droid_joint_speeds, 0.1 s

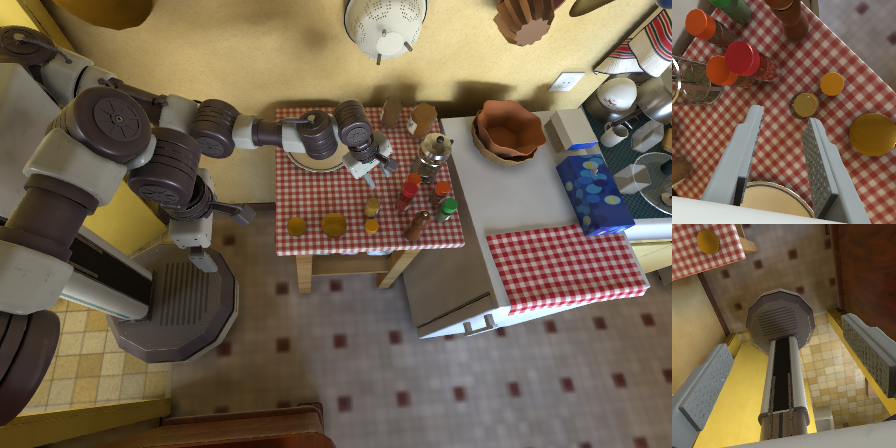R joints 136 28 -102 113 -84 41 173, 425 -139 1238, 0 0 -100, 0 -100 0, 104. L joints 67 -13 -1 39 23 -81 -73, 791 82 1033, 41 -9 -91, -81 -49 -32, 37. Torso joints 793. Camera 583 -387 1856, 9 39 -92, 99 -7 7

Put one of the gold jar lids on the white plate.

[0.00, 0.00, 0.01, 0.01, 0.00, 0.00, 0.01, 0.00, -0.73, 0.05, -0.40, 1.25, 0.20, -0.25, -0.32, 0.65, 0.002]
